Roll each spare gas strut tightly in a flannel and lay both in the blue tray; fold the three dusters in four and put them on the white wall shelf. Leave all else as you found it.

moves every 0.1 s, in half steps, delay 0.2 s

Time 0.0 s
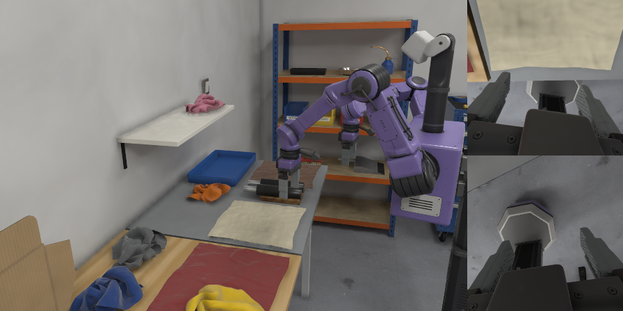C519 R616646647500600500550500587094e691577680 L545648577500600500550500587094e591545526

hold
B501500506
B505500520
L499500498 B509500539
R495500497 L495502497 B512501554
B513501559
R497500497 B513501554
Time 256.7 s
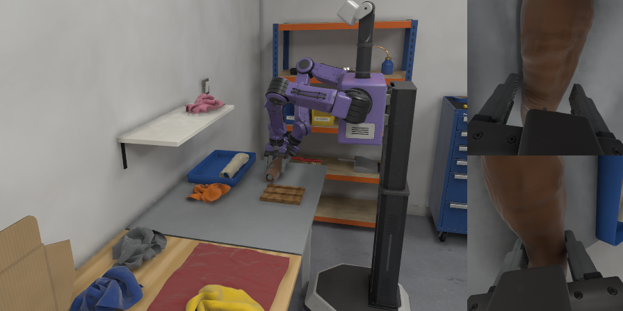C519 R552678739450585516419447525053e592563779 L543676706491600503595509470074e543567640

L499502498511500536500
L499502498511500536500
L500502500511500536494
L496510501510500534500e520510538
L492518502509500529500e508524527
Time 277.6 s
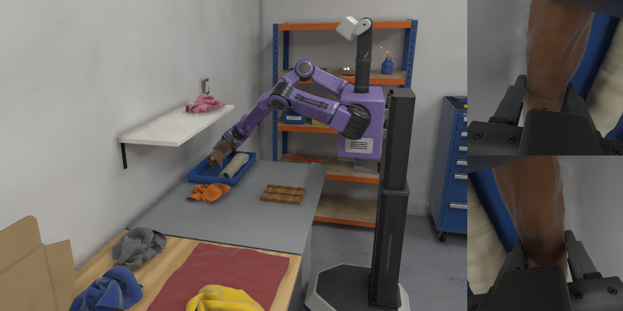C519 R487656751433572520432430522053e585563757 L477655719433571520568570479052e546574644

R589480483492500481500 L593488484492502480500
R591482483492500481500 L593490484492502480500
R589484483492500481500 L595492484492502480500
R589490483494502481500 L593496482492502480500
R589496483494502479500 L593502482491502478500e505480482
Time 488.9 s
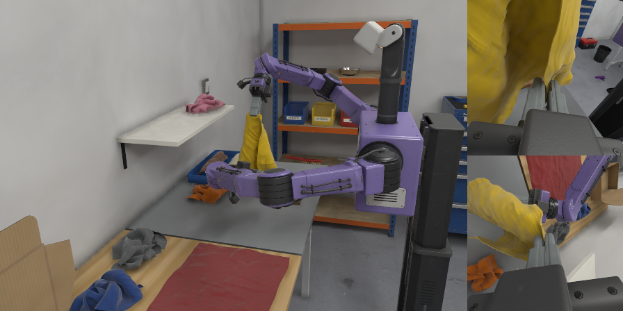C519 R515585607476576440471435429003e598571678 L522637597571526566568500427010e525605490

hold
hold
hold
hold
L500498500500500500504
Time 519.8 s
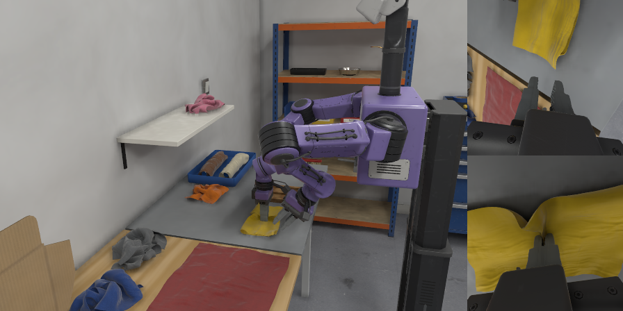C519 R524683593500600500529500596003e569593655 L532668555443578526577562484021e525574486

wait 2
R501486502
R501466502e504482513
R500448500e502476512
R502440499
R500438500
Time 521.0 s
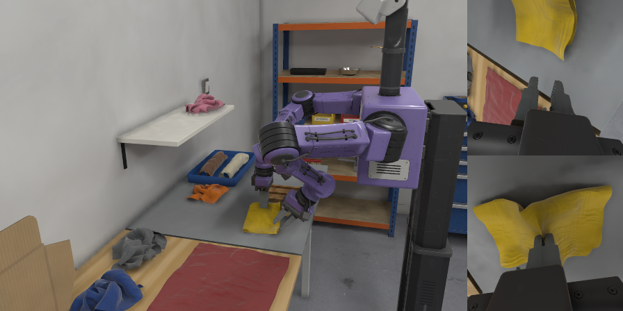C519 R524669594500600500529500596003e569585658 L532668555443578526577561484021e525574485

hold
R500472500e505488509
R498444501e505478511
R498422501
R499418502
R499418502
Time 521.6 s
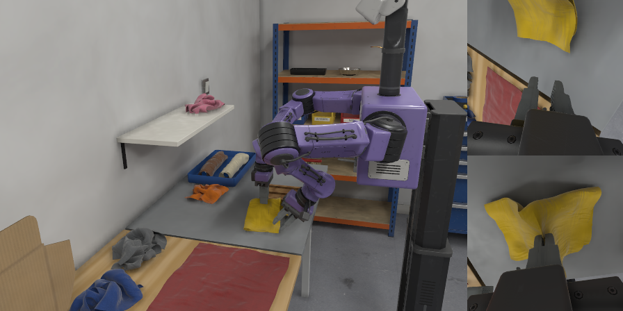C519 R524664594500600500529500596003e570583659 L532668555443578526577561484021e525574485

R495418506499498498500e510456512
R491420511499484498500e510468512
R489422518500470500500
R486424523500458500500
R485426527500454500500
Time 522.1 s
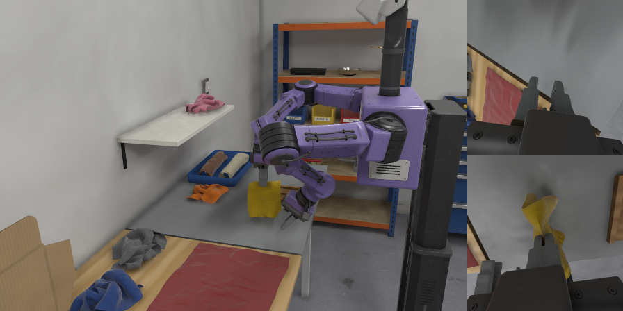C519 R523646595500600500525500597003e571574661 L532668555443578526577561484021e525574485

R482426529500454500500e512482513
R483430526500456500500
R487450521500468500500
hold
hold
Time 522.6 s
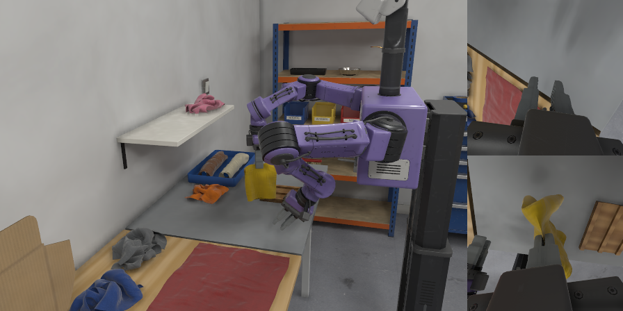C519 R519631600500600499493501600003e574569664 L532668555443578526577561484021e525574486

hold
hold
hold
hold
hold
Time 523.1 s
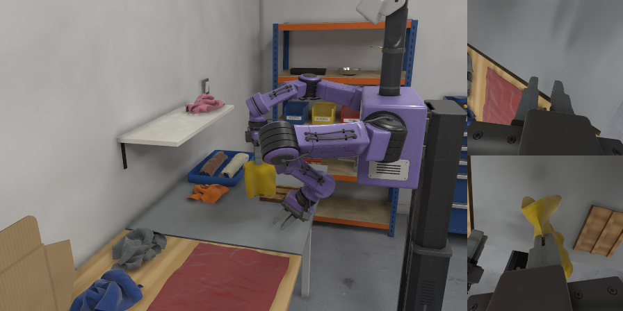C519 R519629601500600499488500599002e575568664 L532668555443578526577561484021e525574485

hold
hold
hold
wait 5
R501494502502498499500 L498498499500500500496
R495472510507488502500 L481494491499500502500
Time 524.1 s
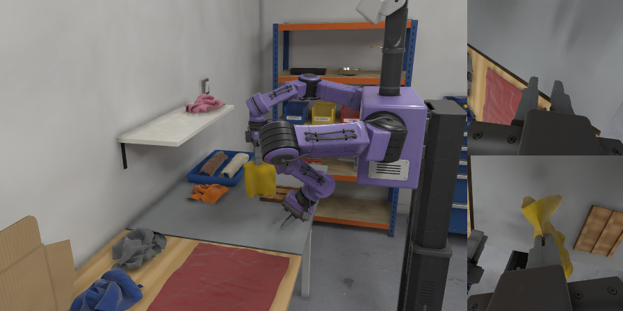C519 R519629601500600499488500599002e574568664 L532668555443578526577561484021e525574485

R487444521514476506500 L459488483497500505497
R482422529517468509500e505462494 L445484477496500507500
R480412531519466509500e506460494 L439484472496500507500
R481412533521466508500e506462492 L437482473497500509500
R481412533521464508500e508462493 L437482473497500509495
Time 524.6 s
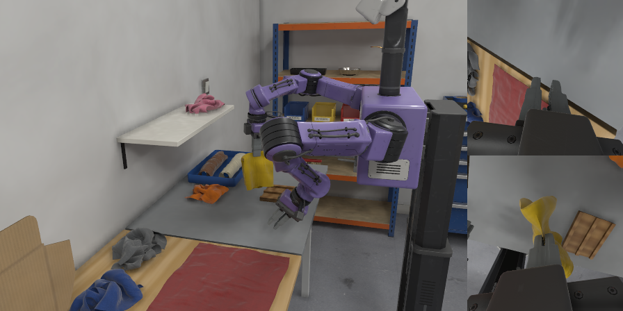C519 R517620605496600507475493597002e575564664 L526666552441577525575563483014e527571482

R479410534522464510500e511462495 L438482475497498509500
R478410532520464511500e511464495 L437482473496498507500
R478412532520466511500e511466495 L437484473496498507500
R476412532521466508500e509470495 L437484473496500507500
R475414535521466508500e507476496 L434486474497500509500
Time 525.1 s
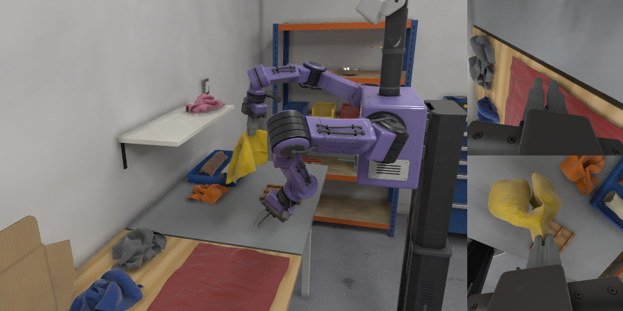C519 R512601612486597519453477585002e577556663 L513662546436574523571567481009e530565476

R469418536522464510500 L430490475497500509503
R462422539522466516500 L425498475498500507503
R455426539522468523500 L422502476499500502503
R450428542521472527500 L416508477498500501496
R444430542520472532500e503520516 L412512479
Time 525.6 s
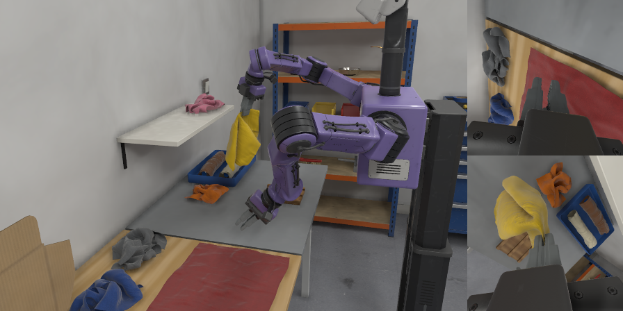C519 R506584619472592528436460566002e579551662 L498660541432571521568571480012e533561471

R440434543520472532500e501528516 L410514479
R438436544520470532500e499532517 L408516480
R438436544522470531500e501530516 L408516480
R438438544522470531500e503528518 L411516481
R436444543522472531500e500530515 L415518482
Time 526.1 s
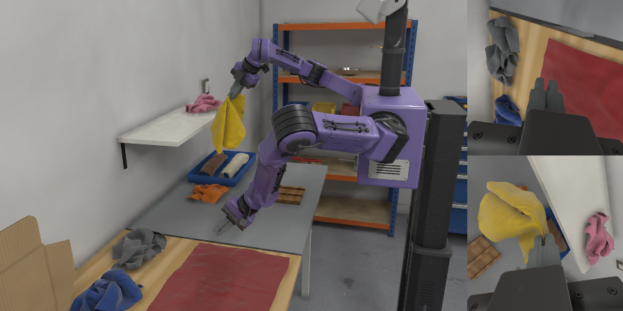C519 R494569628447579532435439545002e579554665 L479663536432571521568571479006e532561472

R429452542519474530500e500530513 L420518485
R422464540516478526500e493528504 L428520490
R416478540511486522500e488524495 L436520494
R409492538508490519500e481520485 L444522500
R405500537505494517500e477518478 L449522503
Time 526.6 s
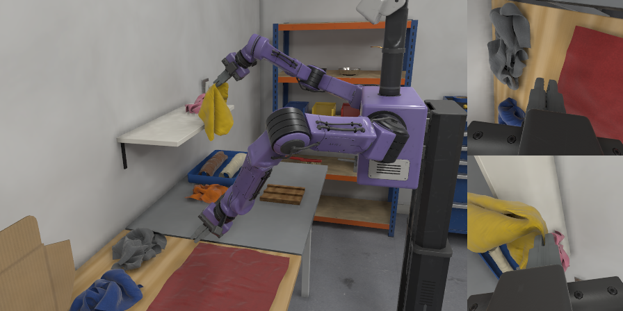C519 R479559637427562530443422524002e579560667 L462667533432571521568571479006e530564476

R400508537505494517500e473520473 L454524506
R398510537505494517500e471516467 L456524505
R398512537505494517500e469512461 L456524507
R398514537507494515500e466508450 L456522507
R398512537505494515500e462506438 L456524507
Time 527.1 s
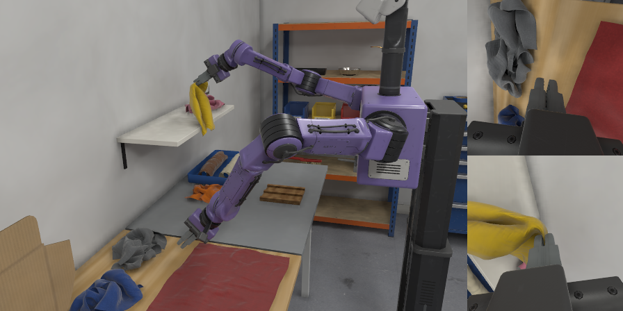C519 R459559645419552528451415518002e574564662 L451672534432571521568571479006e527569483

R402512534505494515500 L461522508
R432508525 L470516505
R464502513502498508500
R490498503
hold
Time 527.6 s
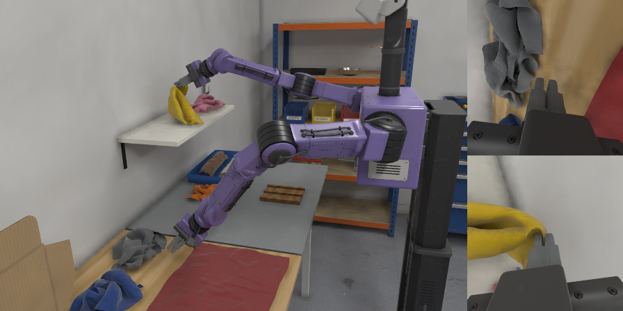C519 R440562652414544527458410513002e566565650 L443677535432571521568571479006e525575490

hold
hold
L500500500
hold
hold
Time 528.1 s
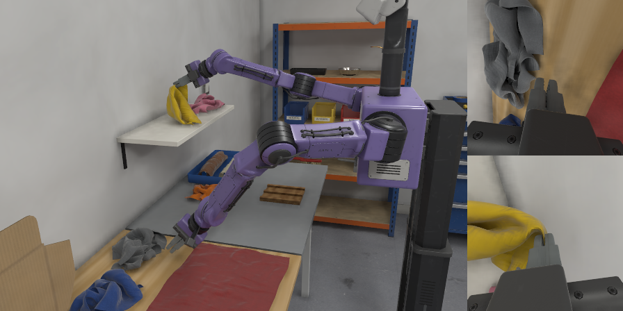C519 R439562653413542527459409513002e566565648 L443677535432571521568571479006e524575490

hold
R499498498
hold
hold
R500500500
